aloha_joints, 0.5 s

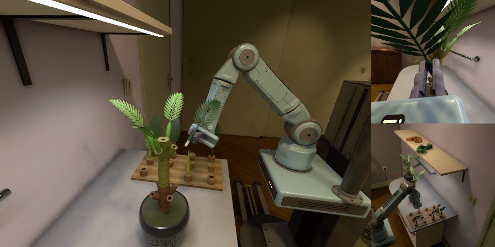R joints -1 41 14 121 73 120 -48, 516 260 1073, 17 91 38, 89 -31 34, 11. Torso joints 500. Base. Camera 470 763 1313, 13 -91 -38, -99 -15 3
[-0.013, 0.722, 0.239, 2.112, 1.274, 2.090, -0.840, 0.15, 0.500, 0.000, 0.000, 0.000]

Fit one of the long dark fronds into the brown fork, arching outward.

[-0.208, 0.957, 0.518, 2.174, 1.776, 2.395, -1.358, 0.00, 0.500, 0.000, 0.000, 0.000]
